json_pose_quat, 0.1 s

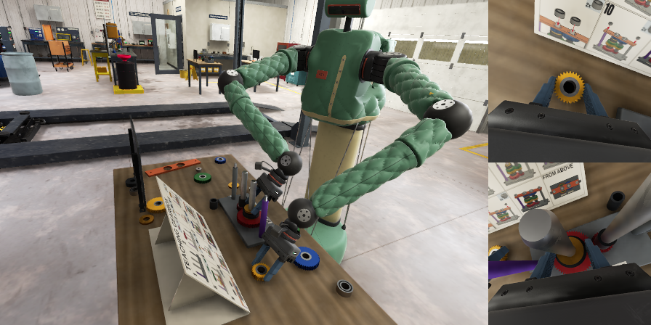R 853 134 841, 54 -31 -78, -50 -87 0, 57. L 998 313 774, 59 -16 -79, -25 -97 1, 52. Base. Camera 1469 635 1395, -67 -60 -43, -69 72 6
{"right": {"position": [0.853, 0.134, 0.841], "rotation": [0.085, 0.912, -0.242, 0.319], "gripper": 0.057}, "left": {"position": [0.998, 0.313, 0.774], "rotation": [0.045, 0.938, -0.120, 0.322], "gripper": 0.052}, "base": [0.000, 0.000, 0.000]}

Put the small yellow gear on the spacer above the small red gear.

{"right": {"position": [0.853, 0.135, 0.847], "rotation": [0.086, 0.912, -0.243, 0.319]}, "left": {"gripper": 0.039}}
